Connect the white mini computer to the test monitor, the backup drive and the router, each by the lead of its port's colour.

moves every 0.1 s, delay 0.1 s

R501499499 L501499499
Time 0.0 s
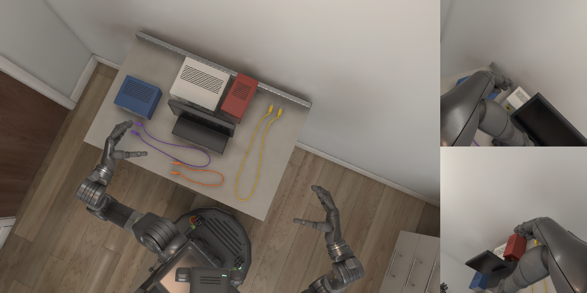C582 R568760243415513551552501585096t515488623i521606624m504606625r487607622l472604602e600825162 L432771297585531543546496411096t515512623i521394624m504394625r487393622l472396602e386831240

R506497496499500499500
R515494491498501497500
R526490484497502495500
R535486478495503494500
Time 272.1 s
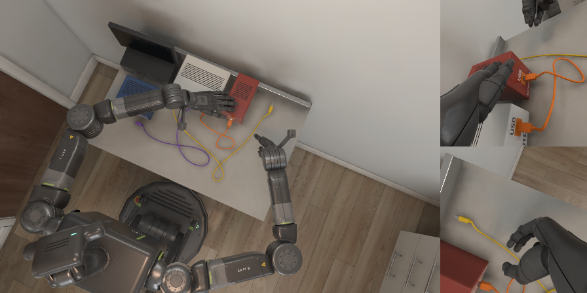C582 R539816305448560561560576476026t515527624i523567626m506567625r490540566l479539560e550765204 L491821333508600501401508490032t555396575i526356596m504343597r482354596l460377585e388771311

R479513514505493518500 L497523499i500502502m500504505r501503502
R478515516505493518500 L497521499i500502503
R476518516505493517500 L497518499i500502503m499506508r500504504
R477521515504495513500 Li501504506m499508511r500504505
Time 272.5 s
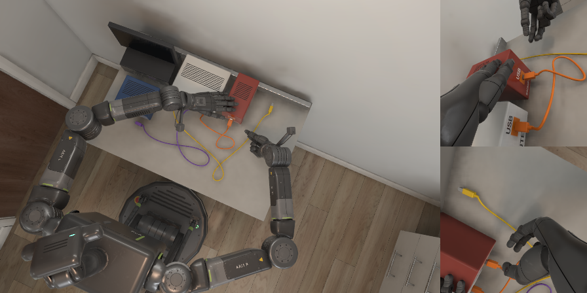C582 R528821312428538558539591487026t515527624i523567626m506567625r490540566l479539560e547774209 L491824333513599503401513491036t555396575i527352590m505339592r482351591l460377585e386775311

R481523512502497508500 Lm499510513r500505507
R485521509 Li500506508r500506508
R489516506 Li500507509m499512515r500506508
R494510503 Li500508510m499512515r500507508
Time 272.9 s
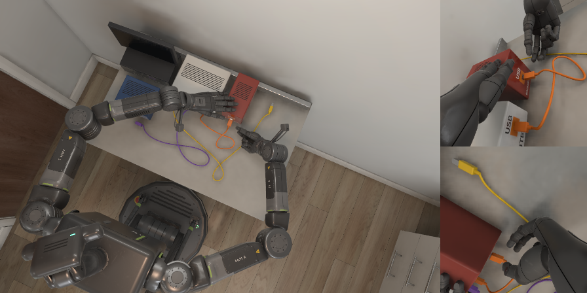C582 R521828315422529556530595491026t515527624i523567626m506567625r490540566l479539560e545779213 L491824333514599503401514491036t555396575i527351590m505340592r482351591l460377585e386775311

Li500508510m499513516r500507509
Li500509511m499514516r500507509
Rm500500501 Li500510511m499516518r500507509
Lm500517518r501509511
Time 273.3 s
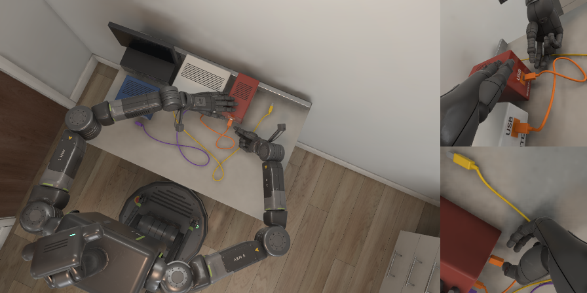C582 R520831316423530556530595491026t515527624i523567626m506567625r490540566l479539560e544780213 L491823333514599503401514491034t555396575i527353593m504341595r482352594l460377585e386775311

Li501510510m500517518r501510510
Li501511511m500518518r501508508
R501500502 Lm500519518r501507508
Li500510510m499519518r501508509
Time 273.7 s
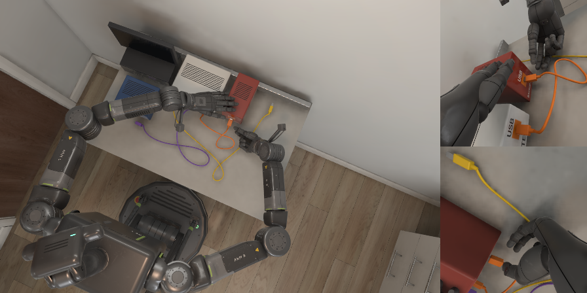C582 R520831316423530556530595491026t515527624i523567626m506567626r490540566l479539560e544780213 L492823333515599503402515491031t555396575i527356596m504344599r482355597l460377585e386774311

R500500502 Lm499519518
Lm499519518r501507507
Lm500520519
hold
R498500503e500497502 Lm500520519r501507507
R492500506m500501499
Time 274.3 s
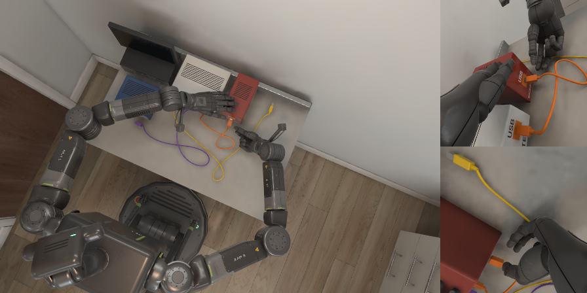C582 R520831316423530556530595491026t515527624i523567626m506566626r490540566l479539560e544779214 L492822333515599503402516491030t555396575i527357597m504345600r482356598l460377585e386774311

R487501509500499500500 Li501508509r501507506
R484502510 Lm500521519
R485502509 Li501508508r502506505
R487502508m500501501 Li500510509r502507506
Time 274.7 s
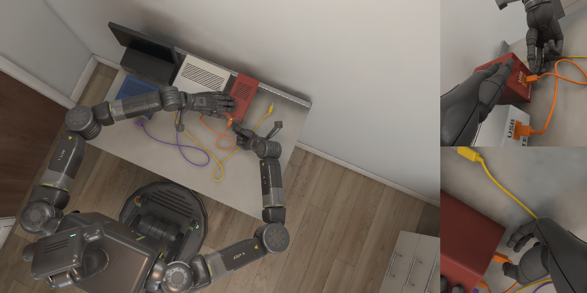C582 R515831319422530555530595492025t515527624i523567626m506566624r490540566l479539560e543779217 L492822333515599503402516491030t555396575i527357598m504345601r482357599l460377585e386774311

R490502506 Lm500521518r502507507
R494502504 Li500507507
Rm501502501 Lm500521518
hold
